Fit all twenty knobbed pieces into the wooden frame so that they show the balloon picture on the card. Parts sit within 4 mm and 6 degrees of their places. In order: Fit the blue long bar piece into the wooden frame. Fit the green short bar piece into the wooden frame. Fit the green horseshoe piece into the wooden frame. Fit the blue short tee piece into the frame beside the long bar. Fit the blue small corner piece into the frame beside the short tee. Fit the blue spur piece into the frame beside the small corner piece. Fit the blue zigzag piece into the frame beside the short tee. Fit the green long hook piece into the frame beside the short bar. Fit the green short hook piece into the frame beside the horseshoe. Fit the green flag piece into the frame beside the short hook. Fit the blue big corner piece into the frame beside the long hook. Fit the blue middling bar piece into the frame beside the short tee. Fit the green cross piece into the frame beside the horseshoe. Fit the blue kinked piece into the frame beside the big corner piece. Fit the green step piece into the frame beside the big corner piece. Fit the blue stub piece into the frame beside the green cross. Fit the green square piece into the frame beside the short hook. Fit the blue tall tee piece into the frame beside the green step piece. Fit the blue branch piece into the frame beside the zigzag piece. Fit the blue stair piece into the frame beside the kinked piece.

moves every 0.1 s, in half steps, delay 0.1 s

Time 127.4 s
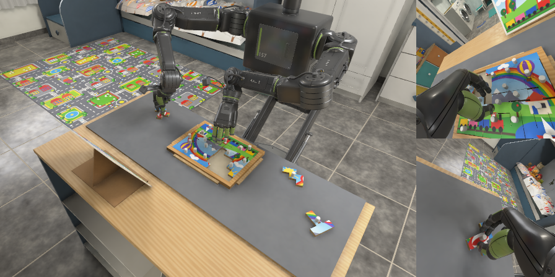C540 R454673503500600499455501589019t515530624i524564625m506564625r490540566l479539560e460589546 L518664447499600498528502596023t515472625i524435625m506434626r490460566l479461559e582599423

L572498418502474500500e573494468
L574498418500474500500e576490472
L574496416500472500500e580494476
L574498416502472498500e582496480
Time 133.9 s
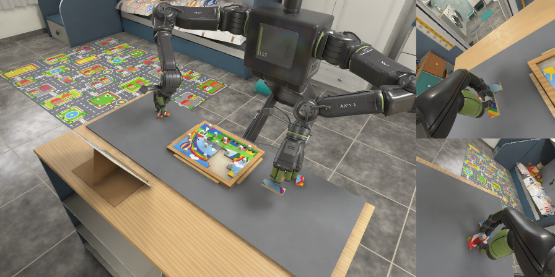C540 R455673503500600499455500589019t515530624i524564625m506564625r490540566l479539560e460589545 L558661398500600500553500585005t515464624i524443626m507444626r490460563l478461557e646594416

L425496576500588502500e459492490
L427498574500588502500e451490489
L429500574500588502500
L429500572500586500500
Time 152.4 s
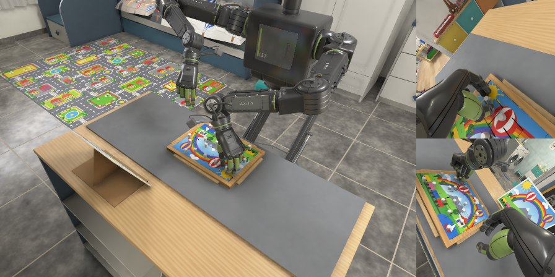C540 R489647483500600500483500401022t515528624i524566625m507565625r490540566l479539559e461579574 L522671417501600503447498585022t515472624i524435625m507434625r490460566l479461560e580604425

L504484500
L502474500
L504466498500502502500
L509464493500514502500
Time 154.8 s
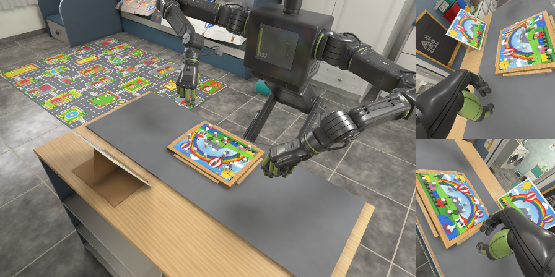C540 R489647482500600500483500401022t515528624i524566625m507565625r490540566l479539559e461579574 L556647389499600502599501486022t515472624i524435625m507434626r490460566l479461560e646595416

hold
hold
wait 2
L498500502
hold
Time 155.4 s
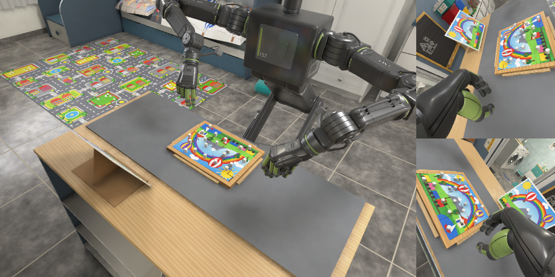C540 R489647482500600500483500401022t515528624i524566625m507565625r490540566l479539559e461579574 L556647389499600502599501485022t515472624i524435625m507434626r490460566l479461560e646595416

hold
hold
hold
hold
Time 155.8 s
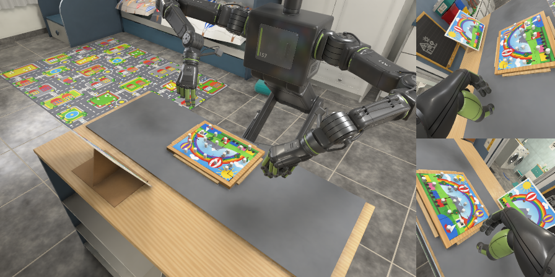C540 R489647482500600500483500401022t515528624i524566625m507565625r490540566l479539559e461579574 L556647389499600502599501485022t515472624i524435625m507434626r490460566l479461560e645595416

hold
hold
hold
hold
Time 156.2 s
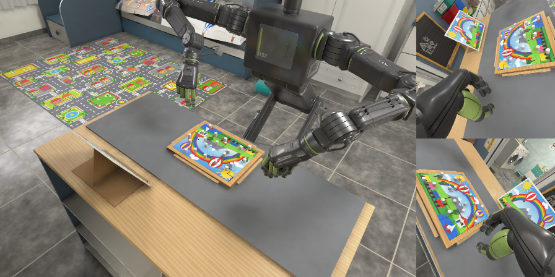C540 R489647482500600500483500401022t515528624i524566625m507565625r490540566l479539559e461579574 L556647389499600502599501485022t515472624i524435625m507434626r490460566l479461560e645595416

done
